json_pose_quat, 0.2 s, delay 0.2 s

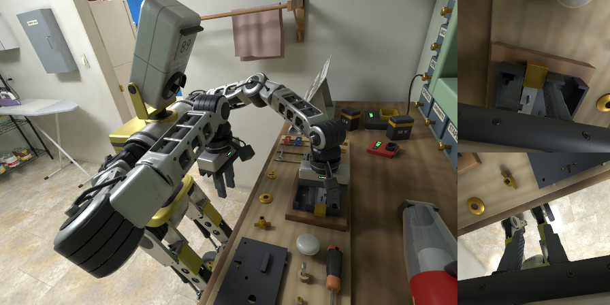R 293 -160 160, 0 0 -100, -22 -97 0, 30. L 519 -73 60, 0 -3 -100, -100 7 0, 30. Base. Camera 491 -573 539, -33 79 -52, 94 31 -14
{"right": {"position": [0.293, -0.160, 0.160], "rotation": [0.001, -0.994, 0.112, 0.000], "gripper": 0.030}, "left": {"position": [0.519, -0.073, 0.060], "rotation": [0.011, 0.680, -0.733, 0.012], "gripper": 0.030}, "base": [0.000, 0.000, 0.000]}

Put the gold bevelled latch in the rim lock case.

{"right": {"position": [0.294, -0.160, 0.160], "rotation": [0.001, -0.994, 0.111, 0.000]}, "left": {"position": [0.520, -0.061, 0.091], "rotation": [0.013, 0.680, -0.733, 0.012]}}
